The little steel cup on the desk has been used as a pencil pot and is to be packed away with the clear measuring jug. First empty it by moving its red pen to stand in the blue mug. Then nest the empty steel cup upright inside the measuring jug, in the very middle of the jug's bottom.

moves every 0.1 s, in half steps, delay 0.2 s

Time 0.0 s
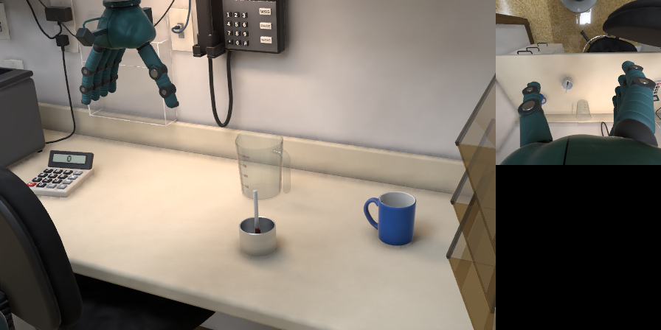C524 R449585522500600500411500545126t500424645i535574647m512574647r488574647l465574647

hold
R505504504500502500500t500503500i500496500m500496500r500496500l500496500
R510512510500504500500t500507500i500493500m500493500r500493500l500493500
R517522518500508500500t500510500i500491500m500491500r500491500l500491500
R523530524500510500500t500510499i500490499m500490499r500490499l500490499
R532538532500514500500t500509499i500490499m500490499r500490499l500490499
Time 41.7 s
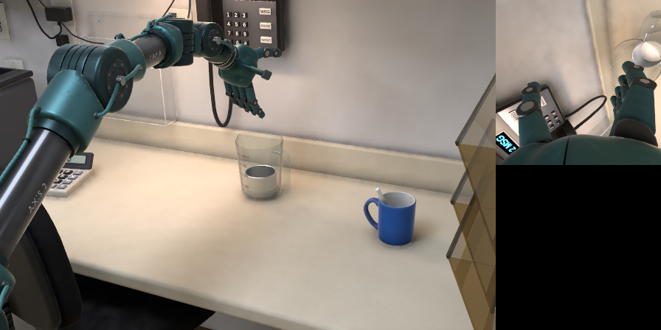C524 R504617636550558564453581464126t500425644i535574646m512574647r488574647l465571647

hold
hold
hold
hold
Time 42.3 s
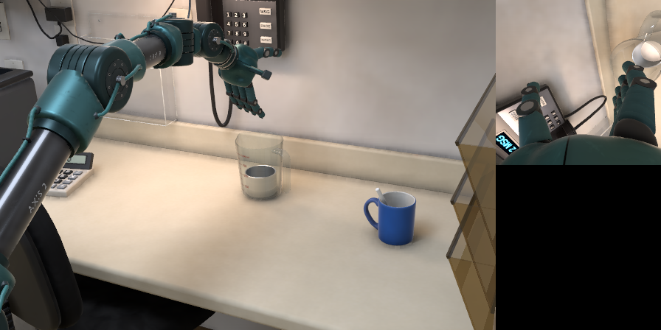C524 R504617636550558564453581464126t500424644i535574646m512574647r488574647l465574647

done
